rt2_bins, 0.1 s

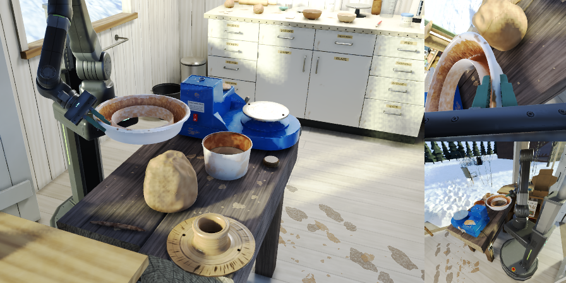R 448 -201 191, 71 43 -56, -3 -78 -63, 14. Base. Camera 1582 -834 801, -62 63 -47, 70 71 1

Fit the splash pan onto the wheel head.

0 127 128 129 128 128 128 255 128 128 128
